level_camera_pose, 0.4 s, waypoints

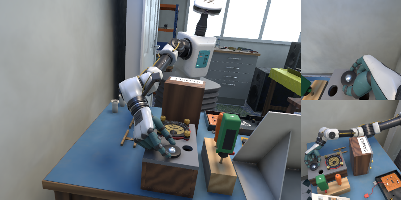R 76 330 485, 74 64 -22, -28 0 -96, 31, tips 15 15 124, 15 77 125, 6 45 63, -10 43 55, -22 42 51. Base. Camera 456, 2 36 93, 100 -7 0
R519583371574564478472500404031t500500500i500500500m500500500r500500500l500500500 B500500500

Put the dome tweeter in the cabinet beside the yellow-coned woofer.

R519583371574564478472500404036t500495500i500505500r500499500l501500500
